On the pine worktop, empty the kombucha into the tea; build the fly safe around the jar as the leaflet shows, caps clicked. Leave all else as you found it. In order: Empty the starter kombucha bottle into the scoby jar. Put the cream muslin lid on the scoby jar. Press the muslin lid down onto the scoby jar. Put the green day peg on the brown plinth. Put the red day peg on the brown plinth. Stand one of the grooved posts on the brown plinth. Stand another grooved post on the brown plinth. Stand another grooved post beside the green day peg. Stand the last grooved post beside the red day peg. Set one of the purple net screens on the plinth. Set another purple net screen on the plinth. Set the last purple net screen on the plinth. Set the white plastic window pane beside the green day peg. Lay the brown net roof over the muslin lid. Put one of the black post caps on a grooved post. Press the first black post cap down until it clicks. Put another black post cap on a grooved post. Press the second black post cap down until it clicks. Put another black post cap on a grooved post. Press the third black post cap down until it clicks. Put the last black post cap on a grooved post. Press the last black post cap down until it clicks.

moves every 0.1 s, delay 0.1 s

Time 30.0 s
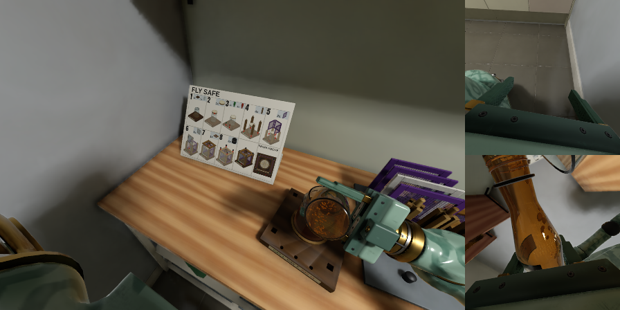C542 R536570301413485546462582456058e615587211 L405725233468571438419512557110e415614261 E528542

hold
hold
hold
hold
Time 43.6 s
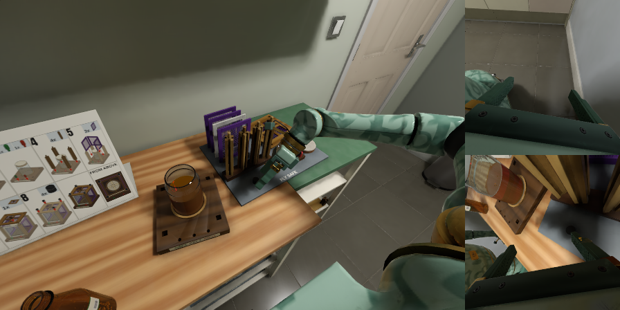C544 R524610342445581479533544583110e611551310 L443724156532571438407512467110e425613180 E473544

R532496532498515487500
R532497532499515487500
R531498532500515488500
R531498532500516489500e499493502
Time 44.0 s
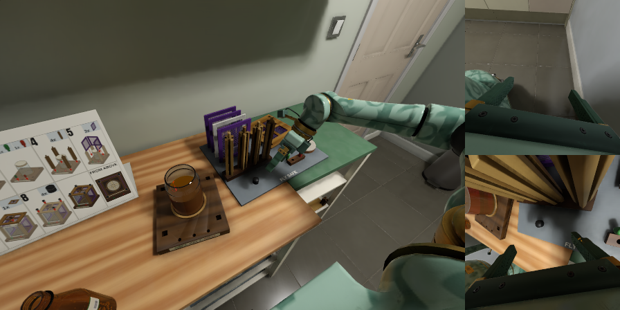C544 R536609354455588487555539574110e611549310 L443724156532571438407512467110e425613180 E473544

R531498532501516489500
R531499531502516489500
R530501531502517489500
R530502532502517490500
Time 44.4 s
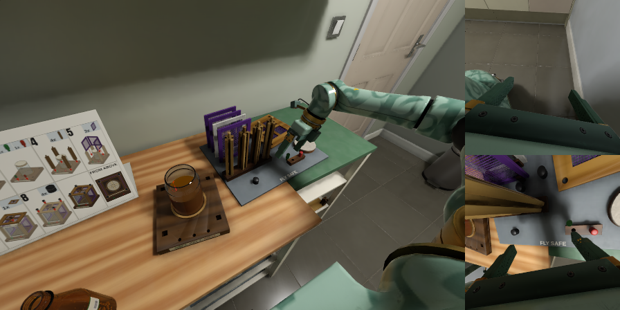C544 R551609369469595498579527555110e610547311 L443724156532571438407512467110e425613180 E473544

R530503532503517491500
R529505531504517491500
R529508531504517491500
R528511532505517492500
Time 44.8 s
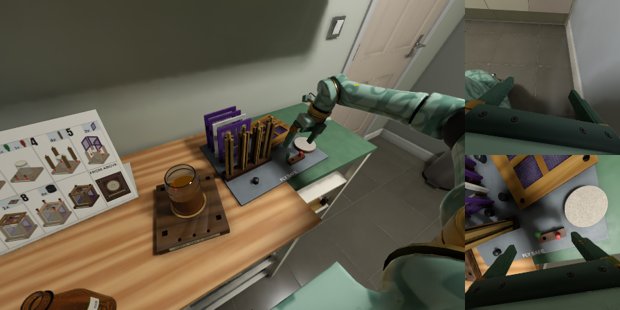C544 R564611382482598508593514534110e607548314 L443724156532571438407512467110e425613180 E473544

R527513531505517492500
R526515530506516493500
R523516527506514494500
R519516522505512495500
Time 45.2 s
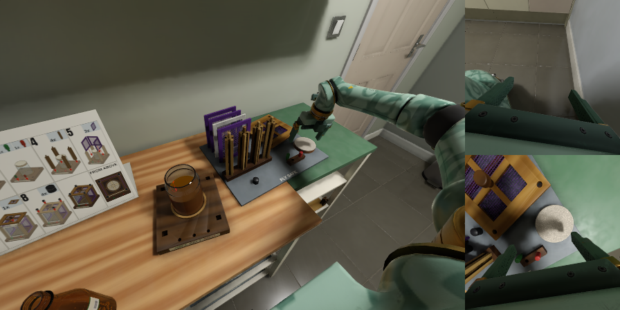C544 R575617394494598518599504512110e602550318 L443724156532571437407512467110e425613180 E473544

R514515516504509496500
R508513510503505498500
R504510504502502499500
hold
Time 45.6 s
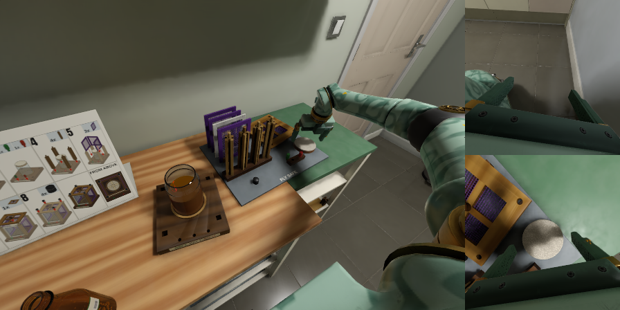C544 R579622399500598521600500502110e599553319 L443724156532571437407512467110e425613180 E473544

hold
R499500500
hold
hold
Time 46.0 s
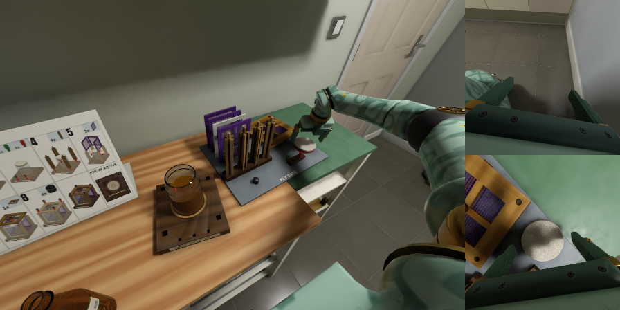C544 R579623399500598522600500502110e599553319 L443724156532571437407512467110e425613180 E473544

hold
R500502499
R499506499499501501500
R499511499
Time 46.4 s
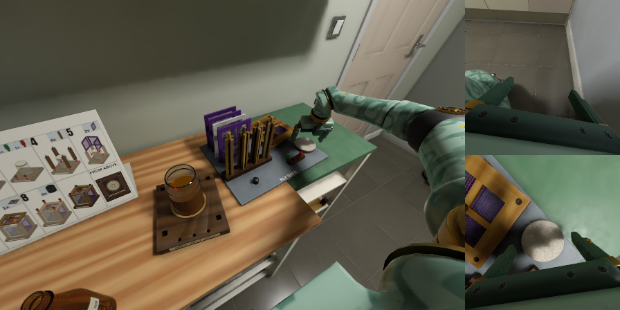C544 R579624399500598522600500502110e599553320 L443724156532571438407512467110e425613180 E473544

R499514500
R500512500
R500508499
hold
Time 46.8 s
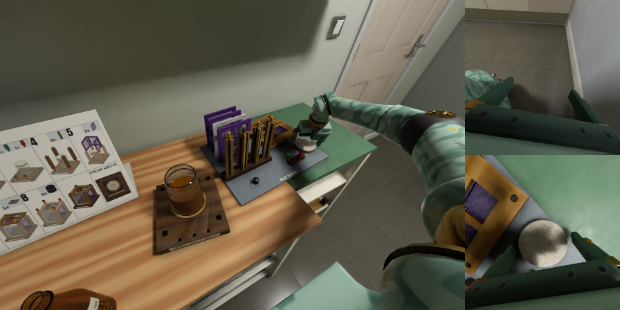C544 R579629399499598521600500501110e597556320 L443724156532571437407512467110e425613180 E473544

R500501500
R500500500
R500500500500500500460
R500499499500500500460
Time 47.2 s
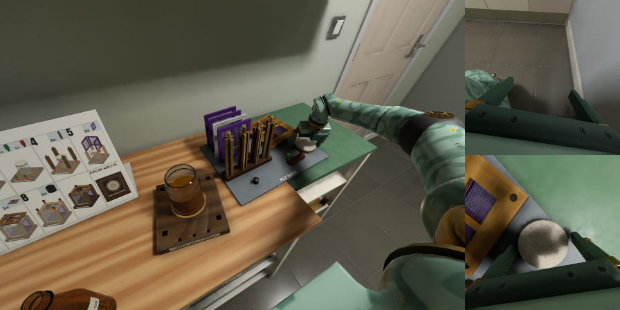C544 R579629399499598521600500502098e597556320 L443724156532571437407512467110e425613180 E473544

R500499499500500500460
R500500500500500500490
R500500500500500500490
R500499500500500500490
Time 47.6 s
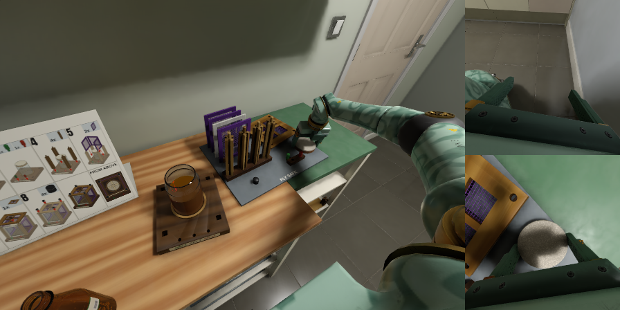C544 R579629399499598521600501502090e597556320 L443724156532571437407512467110e425613180 E473544

hold
hold
hold
hold
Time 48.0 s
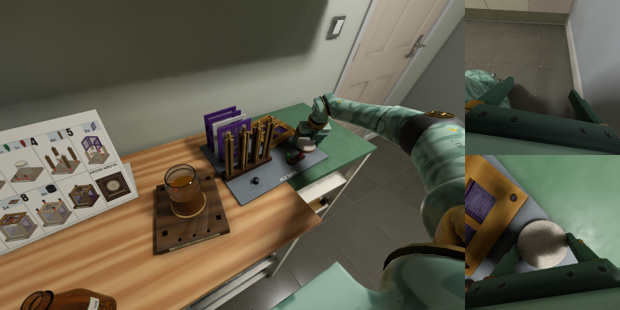C544 R579629399499598521600500502090e597556320 L443724156532571437407512467110e425613180 E473544

hold
R500495499
R500489499
R498478497
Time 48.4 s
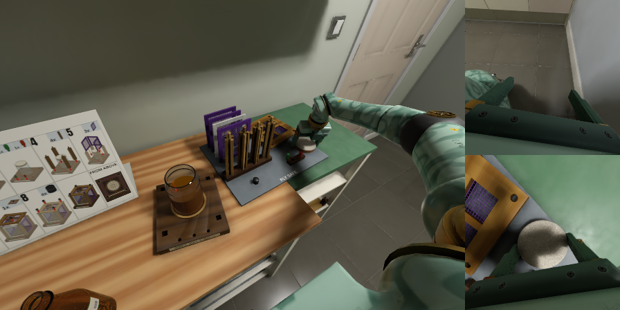C544 R579627399499598521600500502090e598555320 L443724156532571437407512467110e425613180 E473544

R494469493
R488463484500498500500
R481461475
R476464468499497501500
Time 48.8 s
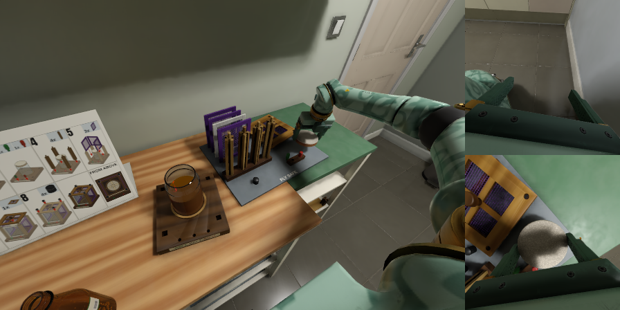C544 R574613393499598522600500503090e605549316 L443724156532571437407512467110e425613180 E473544

R473469463499497501500
R470474461499496500500
R468476461499496500500
R466476462499496500500
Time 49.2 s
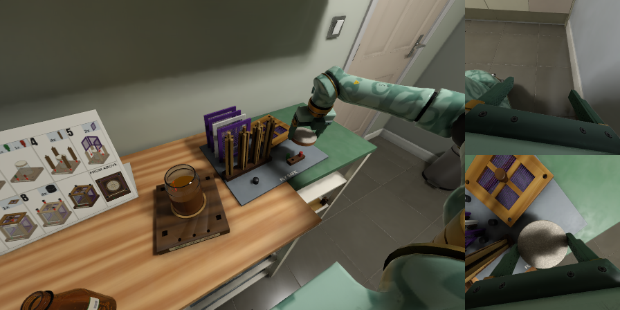C544 R562601377498598522600500508090e610545311 L443724156532571438407512467110e425613180 E473544

R464476463499497501500
R463476467499497501500e494492506
R461475469499496500500
R458473473499496500500
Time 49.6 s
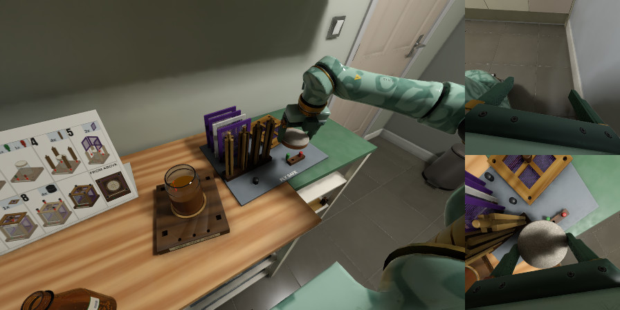C544 R546591363497598521599500513090e609542312 L443725156532571438407512467110e425614181 E473544

R457474476499497500500
R455475479499497500500
R453476480500496500500
R451480481500496501500
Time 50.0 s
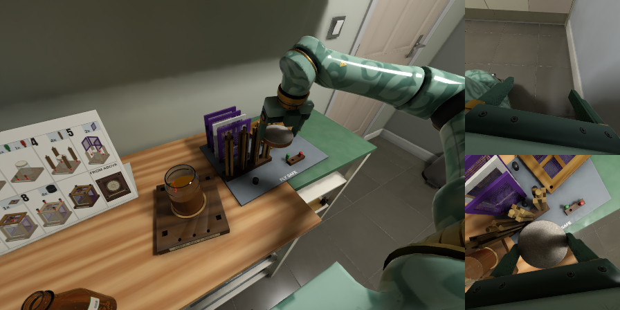C544 R530582355496598520599500517090e602540319 L443725156532571438407512467110e426614181 E473544

R450485480500497501500
R450491480500497500500e459490520
R449496478500497500500
R449501478500497501500
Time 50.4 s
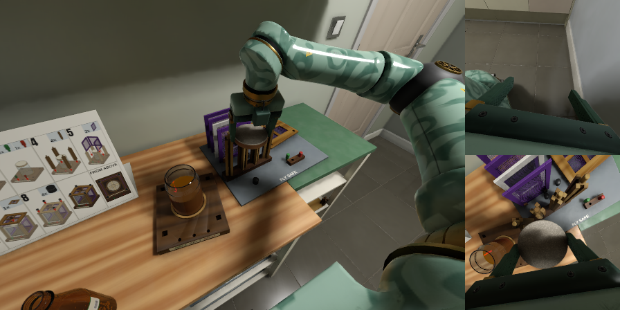C544 R506576346495598521597500522090e580535330 L443725156532571437407512467110e426614181 E473544

R450506478500497501500
R451509478500497501500
R451511478500497500500
R453512479
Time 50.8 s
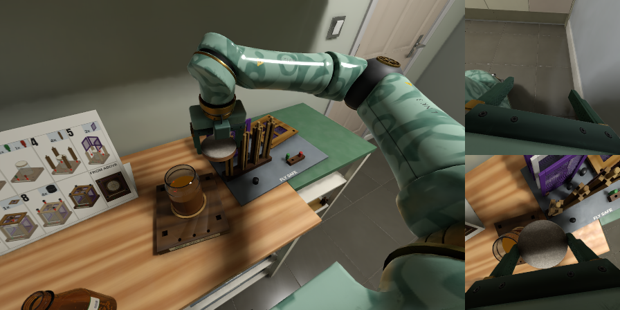C544 R485580337494598520596500526090e560537335 L443725156532571437407512467110e426614181 E473544

R455513480500498501500
R462512483500498501500
R469511486500498501500
R477510489
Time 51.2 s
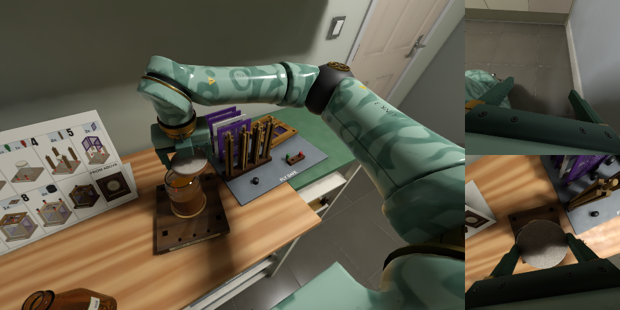C544 R470584330494598520596500528090e546538335 L443725156532571437407512467110e426614181 E473544

R485510493
R493508497500499500500
R498506499
hold
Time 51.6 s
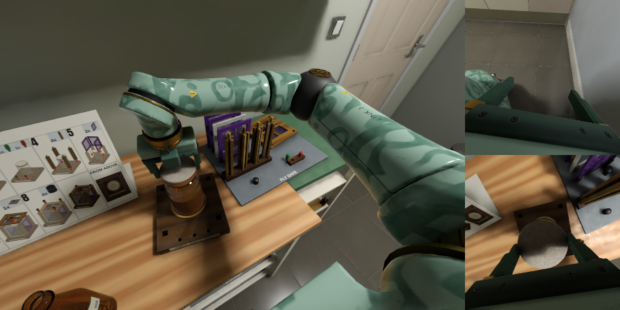C544 R464588328493598520595500530090e538541334 L443725156532571437407512467110e426614181 E473544

hold
hold
hold
hold
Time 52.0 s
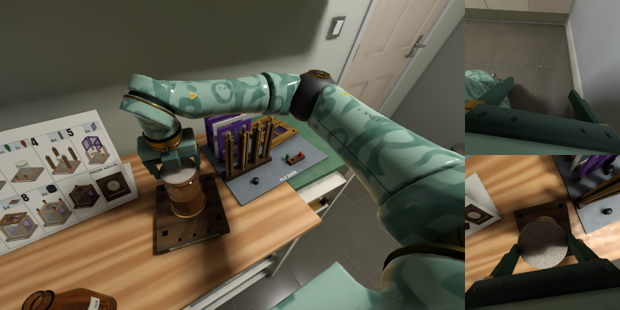C544 R464589328493598520595500530090e538542334 L443725156532571437407512467110e426614181 E473544

hold
hold
R500504501
R500507502
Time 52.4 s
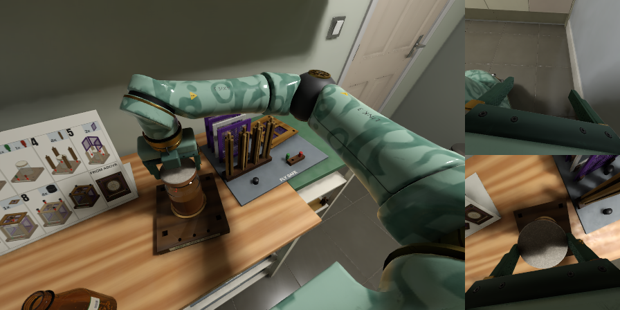C544 R464589328493598520595500530090e538542334 L443725156532571438407512467110e426614181 E473544

R500507502
R500505501
R500505500
R500505499
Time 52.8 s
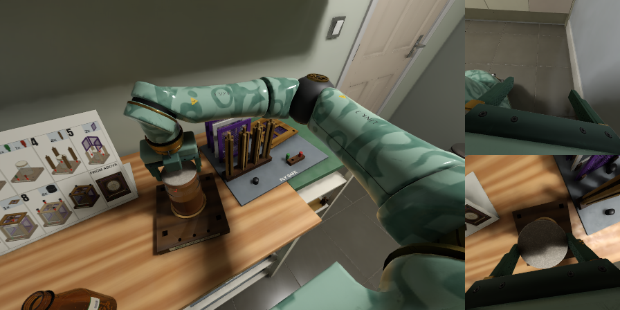C544 R464592328494598520595500530090e538543334 L443725156532571438407512467110e426614181 E473544

R500505499
hold
hold
hold
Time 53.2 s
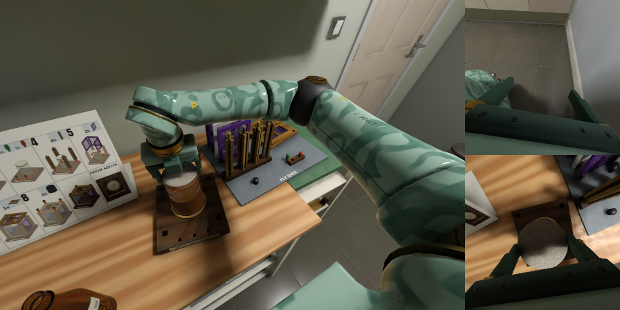C544 R464593328493598520595500530090e538544334 L443725156532571438407512467110e426614181 E473544

hold
R501502500
R501505500500500500520
hold
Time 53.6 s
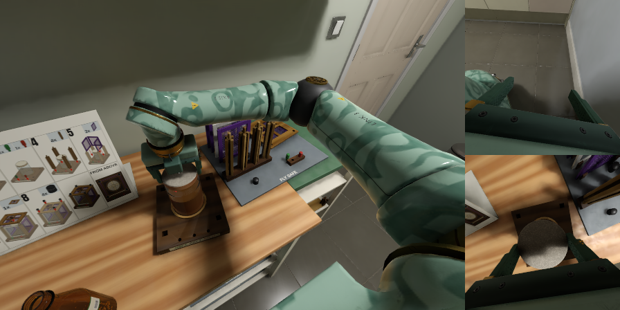C544 R464594328493598520595500530095e539545334 L443725156532571437407512467110e426614181 E473544

R500501499
hold
R500499500
R500495500
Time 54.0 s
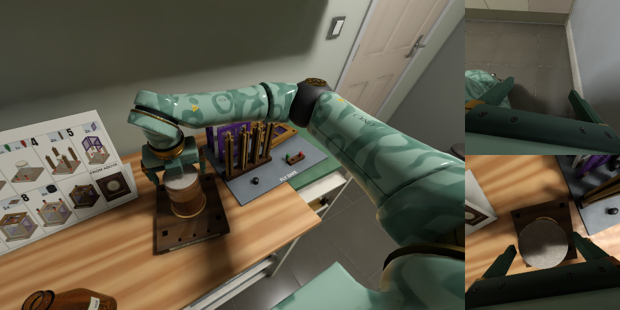C544 R464595328493598520595500530110e538545334 L443725156532571438407512467110e426614181 E473544

R500491500
R500489499498500500500
R500489499495500499500
R501493499490500497500
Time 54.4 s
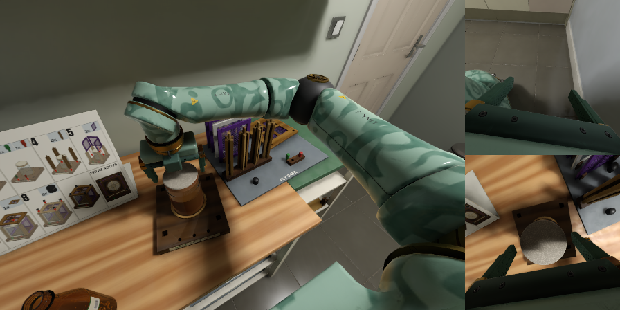C544 R464591328494598518595501530110e538544334 L443725156532571438407512467110e426614181 E473544

R500498499488500496500
R500500499489500496500
R500500499492500497500
hold
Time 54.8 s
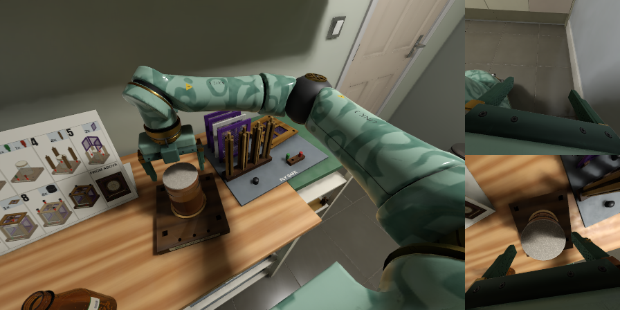C544 R464590328499600501595501530110e537543333 L443725156532571437407512467110e426614181 E473544

hold
hold
R501500500500500500460
hold
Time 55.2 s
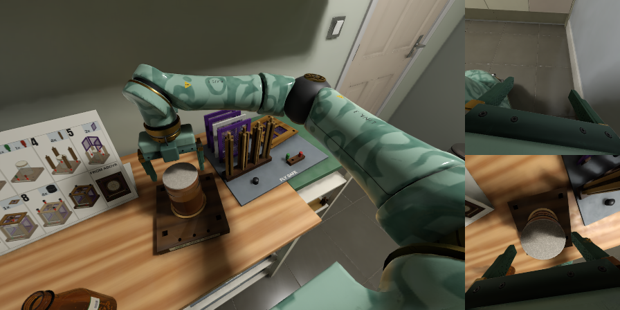C544 R464590328499600500595501530096e537543333 L443725156532571438407512467110e426614181 E473544

hold
R500499499
R500501499
R500504500
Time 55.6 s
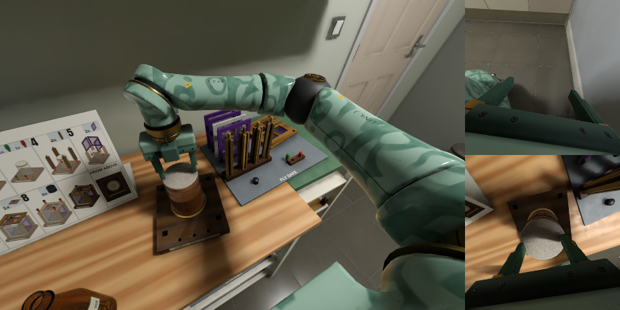C544 R464590327499600500595501530070e537543333 L443725156532571438407512467110e426614181 E473544

R500508500
R500510500
R501512499
R501515499
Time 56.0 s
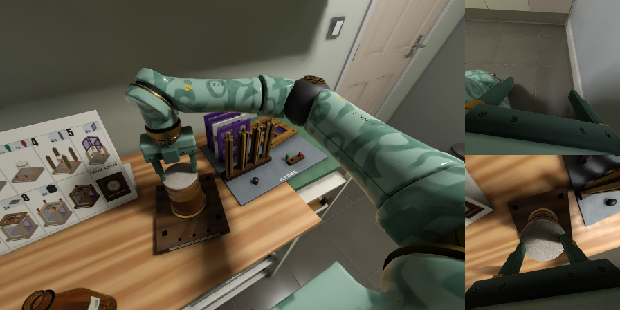C544 R464592328499600501595501530070e536544334 L442725156532571438407512467110e425614181 E473544

R501517500
hold
hold
hold
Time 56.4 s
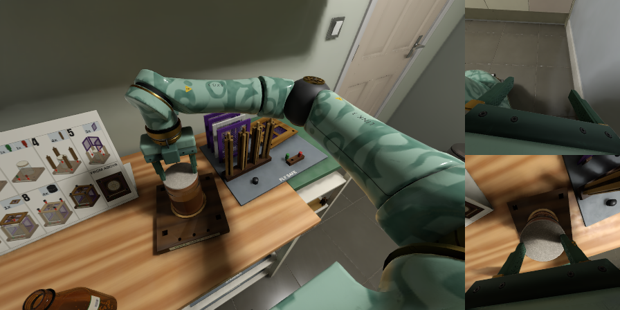C544 R464592328499600501595501530070e536544334 L442725156532571438407512467110e426614182 E473544

R501511499
R501504499
R501492500
R501480500
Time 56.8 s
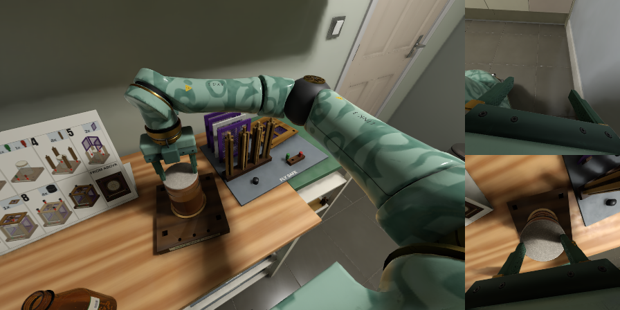C544 R465591327500600500595500530070e537543333 L443725156532571437407512466110e426614180 E473544

R505473502e504487501
R512476505500499500462
R524485512499497500500
R536491518499495500500
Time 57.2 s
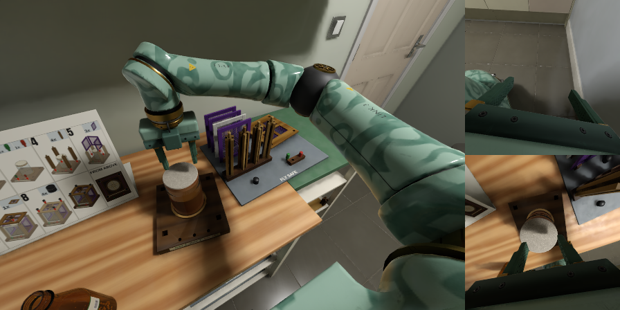C544 R468582329499600500595501531044e539539334 L443724156532571438407512467110e425613180 E473544

R546497522500494500500
R550502524500493499500
R551507525500492499500
R550510525500491499500
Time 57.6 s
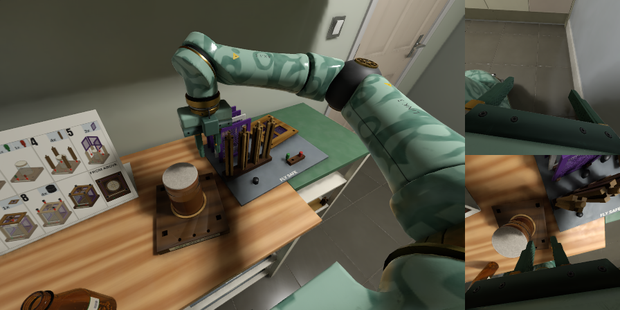C544 R490582340499600500591501541032e562537335 L443724156532571437407512467110e425613180 E473544

R550512524500489499500
R551514524499487499500
R549517523499485500500
R548520523500484500500
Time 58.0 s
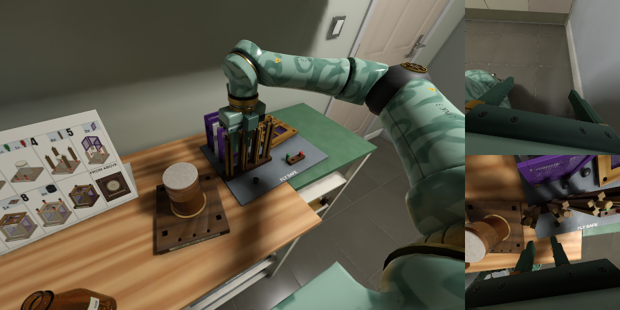C544 R511588350500600499582501557032e581539330 L443724156532571438407512467110e425613180 E473544

R548521523500483499500
R547522524500483499500
R545523525500484499500
R545524526500485500500
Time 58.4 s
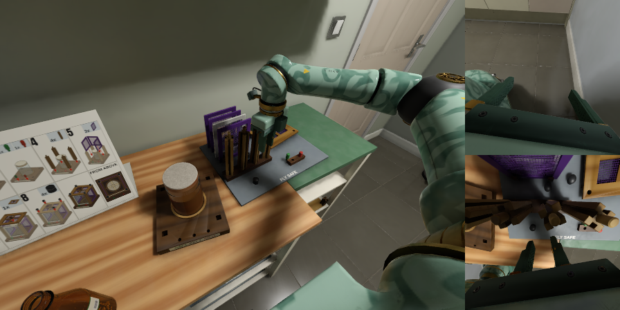C544 R531598360501600499566500575032e593541324 L443724156532571438407512467110e425613180 E473544

R543524528500488500500
R541524529500490500500
R536524527500492499500
R530524524501494499500
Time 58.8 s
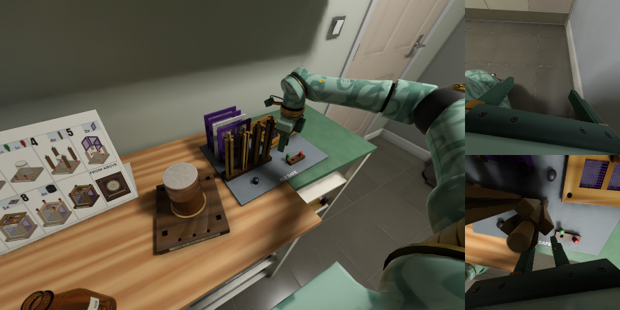C544 R547607371500600498554501584032e598543322 L443724156532571438407512467110e425613180 E473544

R522523517501495500500
R515521511501497500500
R507516506
R502510503
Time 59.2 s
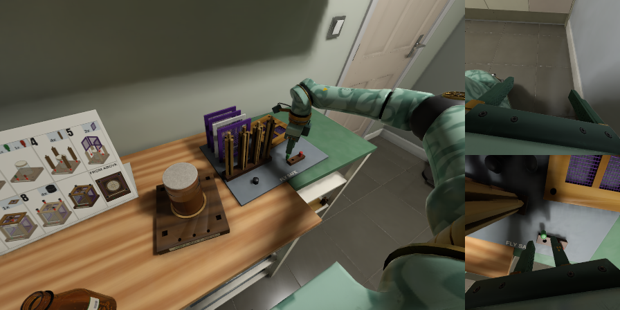C544 R555617377501600499549500587032e598547321 L443724156532571438407512467110e425613180 E473544

R500504501
hold
hold
hold
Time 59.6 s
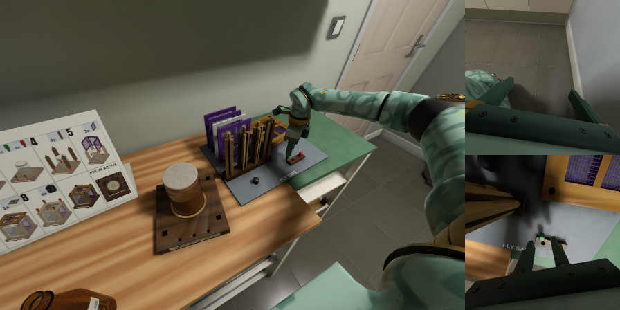C544 R555618378501600500549500587032e598548321 L443724156532571438407512467110e425613180 E473544

R500500500
hold
hold
hold
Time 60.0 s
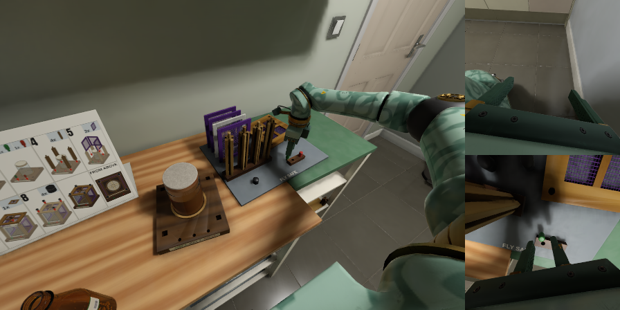C544 R555618378501600500549500587032e597548321 L443724156532571437407512467110e425613180 E473544

R499503499500499500500
R498507499500499501500
R498512500
R499516500501499501500
